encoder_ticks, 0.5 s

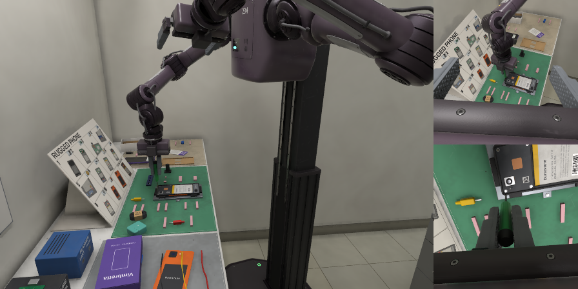R joints 52 30 -83 86 -73 -31 67, 420 -112 115, 0 0 -100, -95 31 0, 14. L joints -24 71 50 136 -63 43 -119, 352 174 557, 15 -88 -45, -99 -11 -13, 110. Torso joints 934. Base. Camera 504 862 562, -30 -89 -34, -95 32 0
2641,2394,1108,3023,1214,1698,2805,14,1780,2856,2612,3592,1332,2543,689,110,934,0,0,2048

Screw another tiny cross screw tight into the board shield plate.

2689,2395,1036,3034,1248,1734,2493,0,1781,2856,2612,3592,1332,2543,690,110,934,0,0,2048
